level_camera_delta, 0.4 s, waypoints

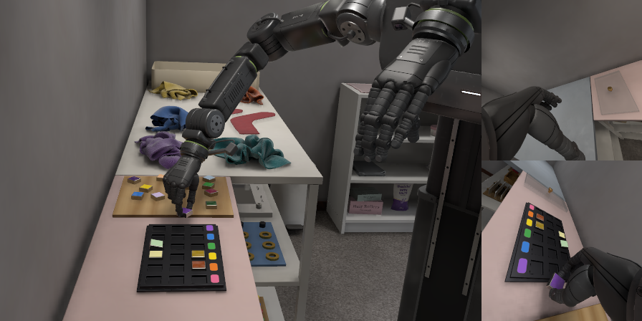R -101 477 1045, 0 100 0, -48 0 -88, 13, tips 13 21 105, 13 55 106, 5 38 53, -9 35 48, -18 34 43. L 178 159 559, 0 100 0, 75 0 66, 81, tips 13 10 103, 18 -89 104, 3 -90 105, -11 -90 102, -24 -88 86. Base. Camera 519, 2 32 95, 100 -5 0

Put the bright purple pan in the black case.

R493499480501461500487t501511498i501490497m500500500r500500500l500500500 L500500500500500500500 B500500500
